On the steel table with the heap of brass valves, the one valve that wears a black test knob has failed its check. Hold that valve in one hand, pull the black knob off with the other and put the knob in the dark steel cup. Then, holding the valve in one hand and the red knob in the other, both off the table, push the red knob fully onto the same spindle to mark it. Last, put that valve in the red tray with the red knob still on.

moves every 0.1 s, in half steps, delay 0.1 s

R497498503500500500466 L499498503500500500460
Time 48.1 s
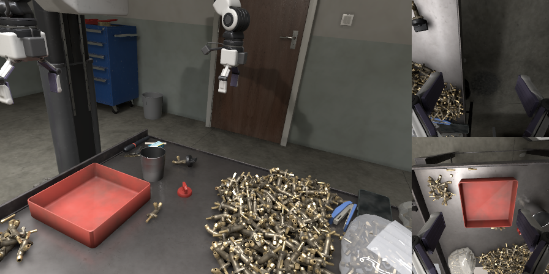C525 R410548392500600500544500590096e352439389 L523557476500600500544500590096e480453520

R505498506 L510500502498502495460
R516500515500498500500 L525506502494502487460
R532504523 L553510500489506474464
R546508534500496500500 L582516498481508463500
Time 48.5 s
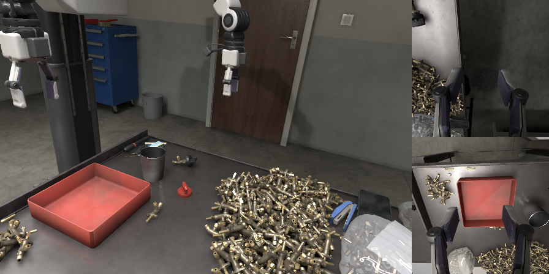C525 R413548394500600500543500590062e362434390 L528559476508600497545499589041e481454521

R559510539500494500500 L601512492474514452500
R569512546500492500500 L609506484468518449500
R572514549499492498500 L598494474465522446500
R573514550501492497500 L585484470461526447500
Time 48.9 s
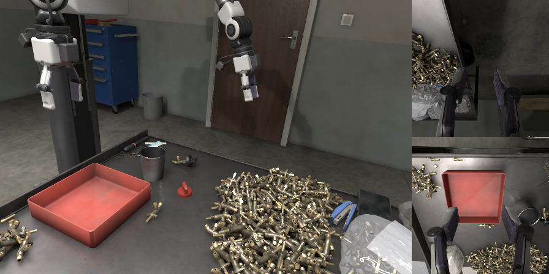C525 R426551402499600500539501592062e392426398 L548561473536590476554500584040e485457525

R576516551501494497500 L564474462458532451500
R576516551501494497500 L546468462456536456500
R578516552499492498500 L526466460456538461500
R578514552499492498500 L506462464454540466500
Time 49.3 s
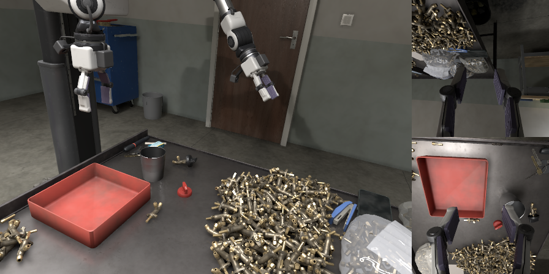C525 R441555411499600500535501594062e418425412 L558556465550566444572503569040e490461529

R576514551501492497500 L481460467452544471500
R575514550501492497500 L462458473453546477500
R575514550501492497500 L443456482452550482500
R575514550501492497500 L431456492453550488500
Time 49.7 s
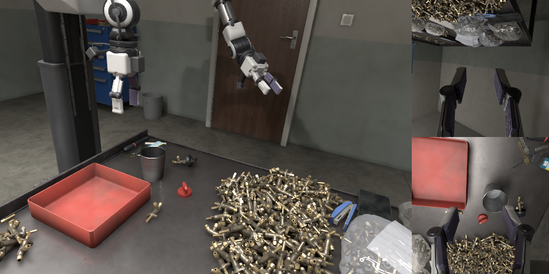C525 R456558420499600499530501596062e435428428 L553548459538538416590508544040e494465534

R576516551501494497500 L418456504451552494500
R578514551501494497500 L411454516453554497500
R578514551501492497500 L402458531453556503500
R579514550502492499500 L397456544455556507500
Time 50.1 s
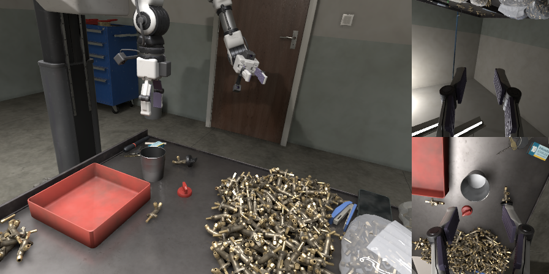C525 R471562429500600499525501597062e446433442 L537541461507509401599514508040e497469539

R577514549502492499500 L396456558455556512500
R572512544501494497500 L401454568457554513500
R564510539501494497500 L413458574461550515500
R555510534 L425462573465544516500
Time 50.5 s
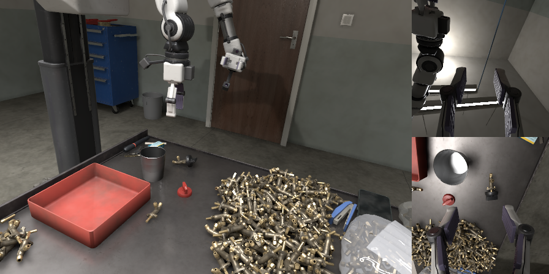C525 R485565438500600499521501598062e452440453 L519532473475482405594519471040e500473544

R544508529502496499500 L445470562473536514500
R533506520 L461478546480528509500
R521502512499498498500 L477486528489518505500
R507500506499498498500 L486492513
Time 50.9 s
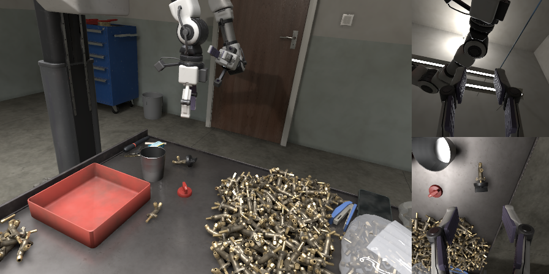C525 R493566442500600500519500598062e454444457 L511528482460467414585521452040e501476547

R499498503
L496498502498500501500
hold
hold
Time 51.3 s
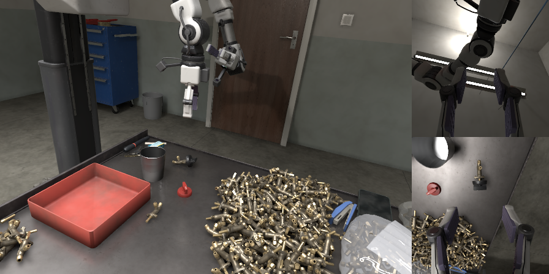C525 R493566442500600499518501598062e455444457 L511528483459466415585521451040e501476547

hold
hold
R496498500 L494496501
hold
hold
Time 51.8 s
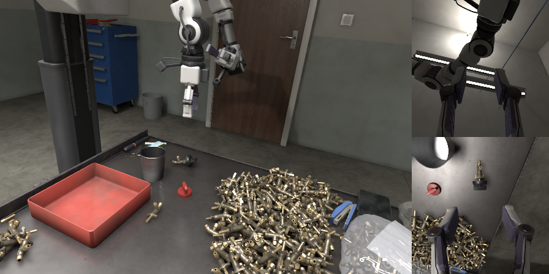C525 R493566442500600500518500598062e454444457 L510528483459466415585521451040e501476547

hold
hold
R496506502e501516497 L496506502e500516500
R496520502e501530497 L496520502e500530500
R496538502e501546497 L498538501e498548501
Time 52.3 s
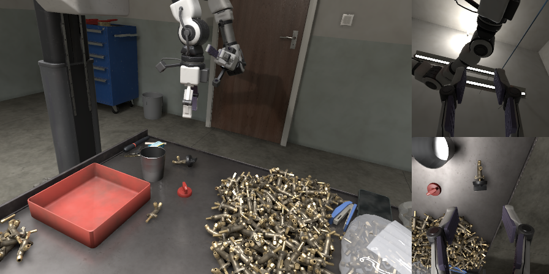C525 R493568442500600500518500598062e454446457 L510530483459466415585521451040e501477547

R500550500e502558495 L498550501e499560503
R498556501e502564495 L498554501e497566503
R498548501e502556495 L498546501e499556503
R498536501e501546497 L498536501e498548501
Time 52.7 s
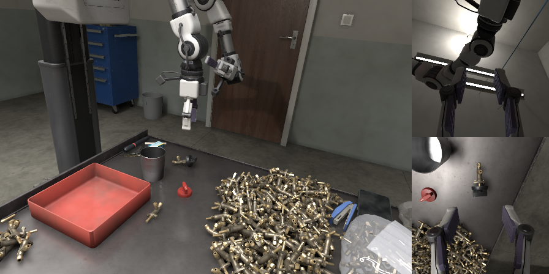C525 R493578442500600500518500598062e455455456 L511540483459466415584521451040e501488547

R498530501e499540498 L496532502e500542500
R498534501e499544498 L496534502e500544500
R498542501e501552497 L498542501e500550500
R498544501e501554497 L498544501e500554500
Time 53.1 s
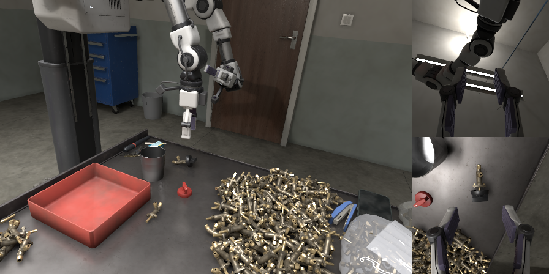C525 R493585442500600500518500598062e455463457 L510547483459466415585521451040e501495547

R498546501e501554497 L498546501e498556501
R498540501e501548497 L498540501e498548501
R498536501e501546497 L496536502e500546500
R498528501e499538498 L496528502e502536499
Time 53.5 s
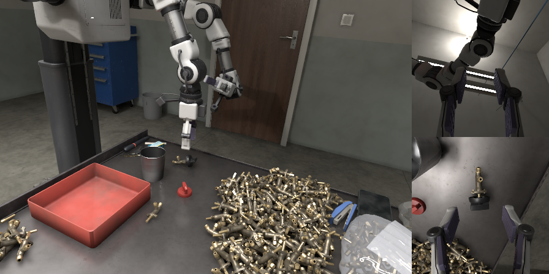C525 R493594442500600500518500598062e455471457 L510556483459466415585521451040e501504547

R498516501e499526498 L496516502e502524499
hold
hold
hold
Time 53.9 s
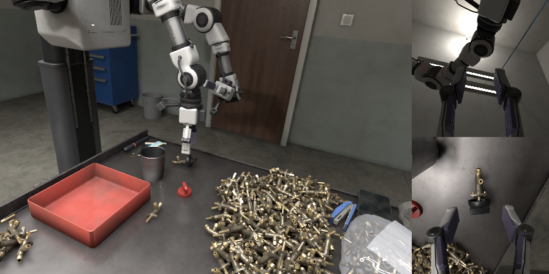C525 R493596442500600499518500598062e454473457 L510558483459466415585521451040e501505547

hold
hold
R501508497
R505520496 L498498501
R506538495500498500500
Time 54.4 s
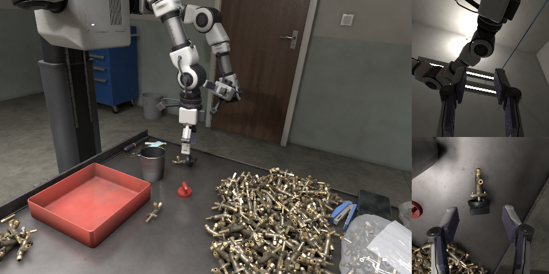C525 R493597442500600500518500598062e455476456 L510558483459466415585521451040e501506547

R509548496
R505550498
R502542499
R498530501
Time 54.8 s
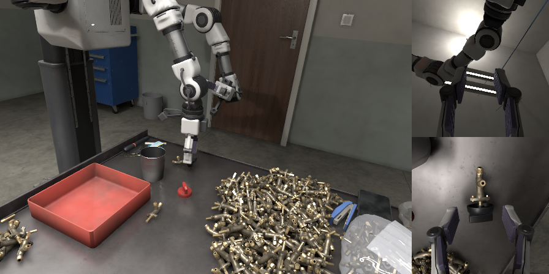C525 R495606441499600500517500599062e456485455 L511558483459466415585521451040e501506547

R496520502
hold
R498502501
hold
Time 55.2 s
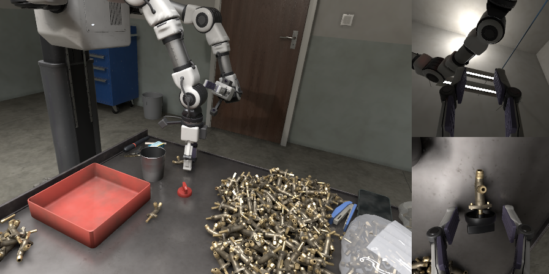C525 R495610441500600500517500599062e456488454 L510558483459466415585521451040e501506547

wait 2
R496498502502500499460
R498498501502500499460
R498498501500500500460
R498498501500500500460
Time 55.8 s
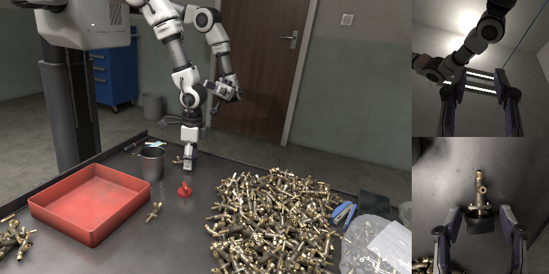C525 R495610441500600500517500599040e456488454 L510558483459466415585521451040e501506547

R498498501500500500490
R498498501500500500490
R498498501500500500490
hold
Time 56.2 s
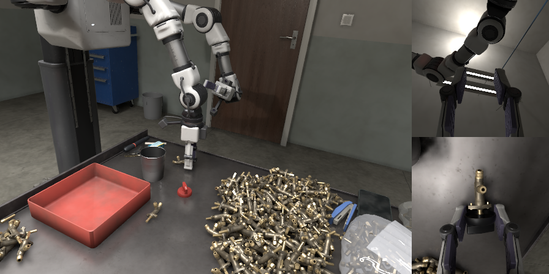C525 R495610441500600500517500599039e456488454 L510558483459466415585521451040e501506547

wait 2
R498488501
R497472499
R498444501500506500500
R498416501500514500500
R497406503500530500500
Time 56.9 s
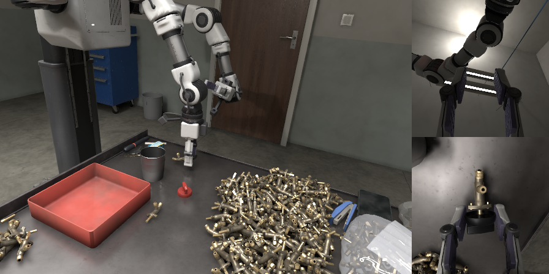C525 R495603441500600500519500598041e455479455 L511558483459466415585521451040e501506547

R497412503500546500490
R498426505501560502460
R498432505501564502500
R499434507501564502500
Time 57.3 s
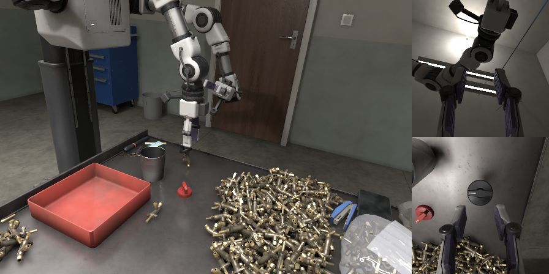C525 R495587442500600500549500587039e453466458 L510558483459466415585521451040e501506547

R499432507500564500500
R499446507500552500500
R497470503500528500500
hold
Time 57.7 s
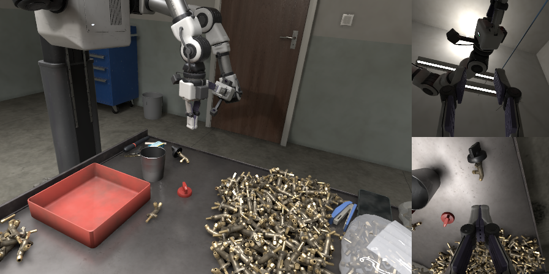C525 R495576443500600499578500563000e451458461 L510558483459466415585521451040e501506547

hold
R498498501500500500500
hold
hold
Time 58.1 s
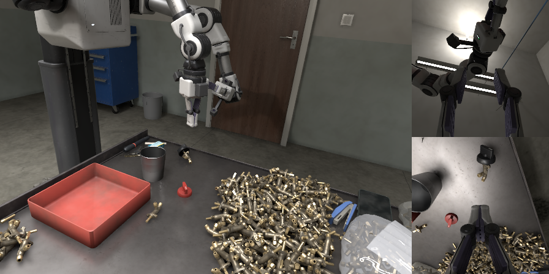C525 R495576443500600500579500561000e451457461 L511558483459466415585521451040e501506547

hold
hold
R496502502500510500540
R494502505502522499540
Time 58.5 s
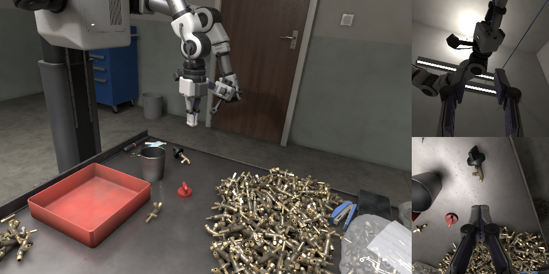C525 R495576443500600500579500561000e451457461 L510558483459466415585521451040e501506547

R489504509504538498540
R486504513503550497540
R484506514504560498522
R486506513504562498500
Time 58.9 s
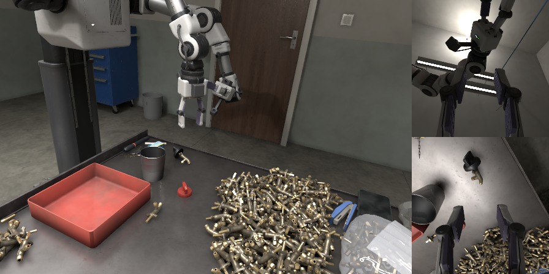C525 R493577445501600501593498538062e451457462 L510558483459466415585521451040e501506547

R486508513505564498500
R485508516505564498500
R483508516506566499500
R485506516506564499500
